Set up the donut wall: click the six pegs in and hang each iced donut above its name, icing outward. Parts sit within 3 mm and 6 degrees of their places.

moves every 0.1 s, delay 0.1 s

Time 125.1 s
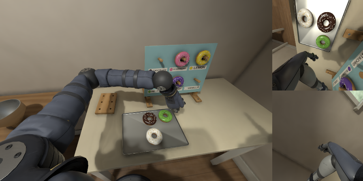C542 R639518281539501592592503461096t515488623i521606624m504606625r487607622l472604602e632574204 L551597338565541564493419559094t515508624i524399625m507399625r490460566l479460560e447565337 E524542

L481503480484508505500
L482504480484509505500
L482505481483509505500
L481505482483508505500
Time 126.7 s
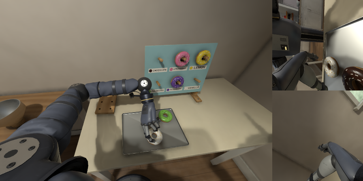C542 R639517281539501592592503461096t515488623i521606624m504606625r487607622l472604602e633574204 L521617304557577472544500590094t515508624i524399625m507399625r490460566l479460560e430582331 E524542

hold
L500501500
L500500500
L500501500
L500507500
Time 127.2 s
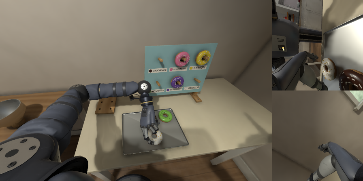C542 R639518281539501592592503461096t515488623i521606624m504606625r487607622l472604602e632574204 L520620303556578471545500589094t515508624i524399625m507399625r490460566l479460560e430583331 E524542

L500515499
L500520499
L500520500
L500514500
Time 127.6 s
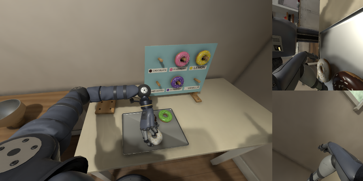C542 R639518281539501592592503461096t515488623i521606624m504606625r487607622l472604602e632574204 L520627303556578471545500589094t515508624i524399625m507399625r490460566l479460560e430586330 E524542

L500509500
hold
hold
hold
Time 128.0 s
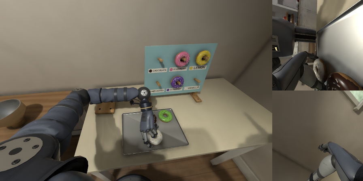C542 R639518281539501592592503461096t515488623i521606624m504606625r487607622l472604602e632574204 L520630303556578472545500589094t515508624i524399625m507399625r490460566l479460560e430588329 E524542

Lt500491500i500508500m500509500
Lt500487500i500512500m500513500
Li500511500m500513500
Lt500489500i500511500m500511501
Lt500497500i500499500m499501500r500500499
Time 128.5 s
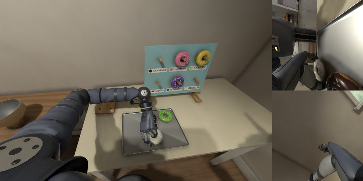C542 R639518281539501592592503461096t515488623i521606624m504606625r487607622l472604602e632574204 L520630303556578472545500589074t515499624i524410625m507409625r490460566l479460560e430588329 E524542

Lt500496501r500500497l500500498
hold
Lt500494501i499503500m500503500r500500497l500500497
L501494500m500505500r500500497
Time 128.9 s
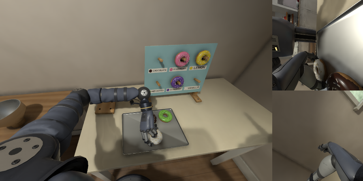C542 R639518281539501592592503461096t515488623i521606624m504606625r487607622l472604602e632574204 L520630303556578472545500589074t515498625i524408626m506408625r490460564l478460558e430588329 E524542

L501484500r500499498l501500498
L508474504503498499500t499495500i500502500r500499498e503487506
L518468511508495497500e509480509
L526469515513493496500
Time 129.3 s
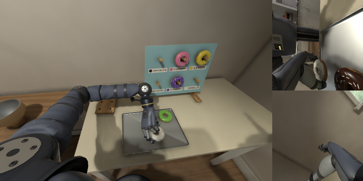C542 R639518281539501592592503461096t515488623i521606624m504606625r487607622l472604602e633574204 L523622305558578476543496590071t515497625i523410625m506410625r490459561l479460556e431585330 E524542

L529475516515492496500
L530480516516492495500
L530483517516491495500
L531485517516491495500
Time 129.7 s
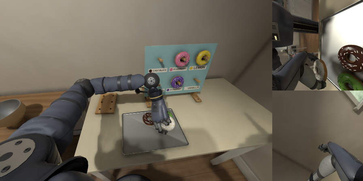C542 R639518281539501592592503461096t515488623i521606624m504606625r487607622l472604602e632574204 L536612313564577500531473591071t515496625i524410625m506410625r490459561l479460556e438577334 E524542

L531486518516491495500
L531487518516491495500e521484504
L531488518517492495500e522484503
L531489518517492495500e523485502
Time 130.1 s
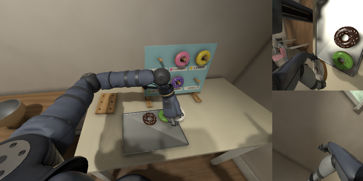C542 R639518281539501592592503461096t515488623i521606624m504606625r487607622l472604602e632574204 L550605322567569527517450585070t515496625i524410625m506410625r490459561l479460556e446570336 E524542

L531490519516491494500e522486501
L531490520516491494500
L532491520516492495500
L532492520516492495500
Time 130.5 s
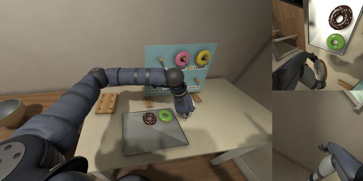C542 R639517281539501592592503461096t515488623i521606624m504606625r487607622l472604602e633573204 L564600331567554551502430571070t515495625i524410625m506410625r490459561l479460556e457564337 E524542

L532492521517491495500
L531493521517491495500
L531493522516491495500
L531495523516491495500
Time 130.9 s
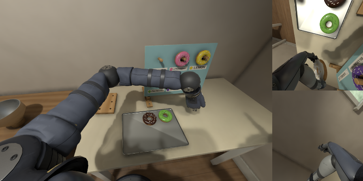C542 R639517281539501592592503461096t515488623i521606624m504606625r487607622l472604602e632573204 L576596340563537568490417554069t515495625i524411625m506411625r490459561l479460556e469561335 E524542

L531496524517491495500
L530496526516492495500
L530497529516492496500
L525499530513493497500
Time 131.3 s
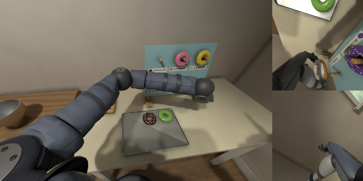C542 R639518281539501592592503461096t515488623i521606624m504606625r487607622l472604602e632573204 L591593353554511583477407528069t515495625i524411625m506411625r490459561l479460556e483560330 E524542

L516501529507496498500
L507502522503499499500
L501502511
L499501502500500500500
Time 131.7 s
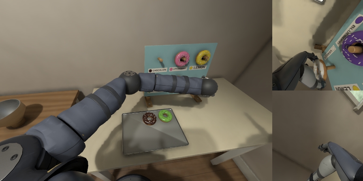C542 R639518281539501592592503461096t515488623i521606624m504606625r487607622l472604602e632573204 L597592364550501587473405517069t515495625i524411625m506411625r490459561l479460556e491562325 E524542

hold
hold
L498504509t499498500i500502500m501503500
L497506518501500500500t499499500i500501500m501502500r500500501
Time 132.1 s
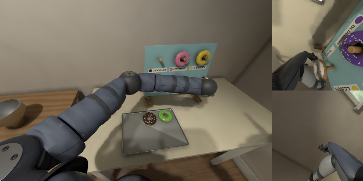C542 R639518281539501592592503461096t515488623i521606624m504606625r487607622l472604602e632574204 L597593364550501586473405517069t515495625i524411625m506411625r490459561l479460556e491562326 E524542

L496507523
L497506522t500499500l500500501
L497508519r500500501
L498509515r500500502
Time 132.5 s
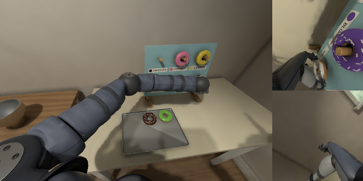C542 R639517281539501592592503461096t515488623i521606624m504606625r487607622l472604602e632574204 L596596373550501587473405516069t514495625i524411625m507411625r490459562l479460556e490564326 E524542

L498506508l500500501
L499503502t501498500m499501500
Lt501498500
hold
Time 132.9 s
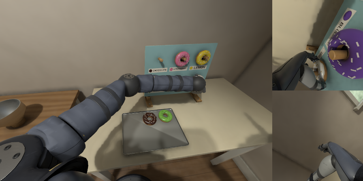C542 R639517281539501592592503461096t515488623i521606624m504606625r487607622l472604602e633574204 L595598376550500587473405516070t514497624i524411625m507412625r490459563l479460557e490565326 E524542

hold
Li500499500
hold
Lt501498500i500498500m500498500r500501501l500500501
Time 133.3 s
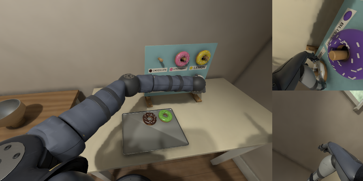C542 R639517281539501592592503461096t515488623i521606624m504606625r487607622l472604602e633574204 L595598376550500587473405516071t514498624i524411625m506412625r490459563l478460557e490565326 E524542

Lt501502500i500495500m500494500
Lt500506500i500492500m500490500r500500502l500500502
Lt500507500i500492500m500491500r500500502
hold
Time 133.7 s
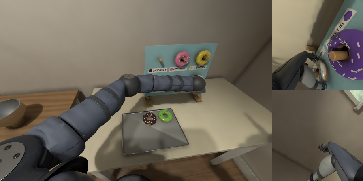C542 R639517281539501592592503461096t515488623i521606624m504606625r487607622l472604602e632574204 L595598376550501587473405516082t515502624i524405625m506405626r490460565l478460559e490565326 E524542

hold
L500499500
hold
hold
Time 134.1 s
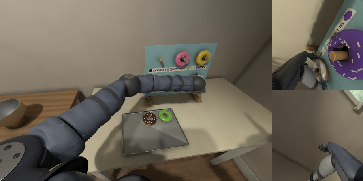C542 R639517281539501592592503461096t515488623i521606624m504606625r487607622l472604602e632574204 L595598376550501587473405516089t515505624i524401625m506402625r490460566l478460559e490565326 E524542

L500499500502505499500
L499499501504509499500
L498499503505510499500
L499498502504509498500
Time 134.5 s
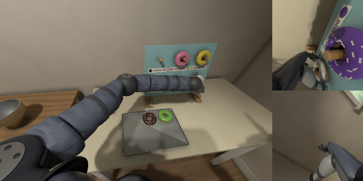C542 R639517281539501592592503461096t515488623i521606624m504606625r487607622l472604602e632574204 L595598377557497582474405515089t515505624i524401625m506402625r490460566l478460559e488565327 E524542

hold
L500500499501502500500
hold
hold
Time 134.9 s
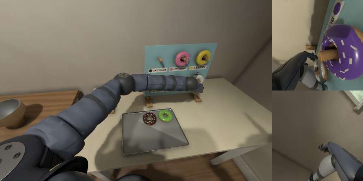C542 R639517281539501592592503461096t515488623i521606624m504606625r487607622l472604602e632574204 L595597377562494578474405514089t515505624i524401625m506402625r490460566l478460559e484566329 E524542

Lt500494500i500504500m500504500
Lt500487500i500512500m500512500
Lt500487500i500512500
Lt500494500i500511500m500511500
Li500499500m500500499
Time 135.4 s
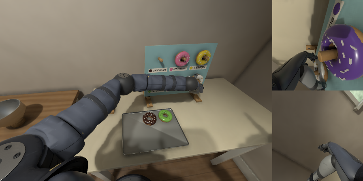C542 R639517281539501592592503461096t515488623i521606624m504606625r487607622l472604602e632574204 L595597377562494578474405514073t515498624i524409625m506409626r490460566l478460559e484566329 E524542

Lt500494501i500499501m500499500r500500498l501500498
Li500498500r500500497
Lt500493500i500503500m500502500l501500497
L500500500500499500500m500504500r500500497
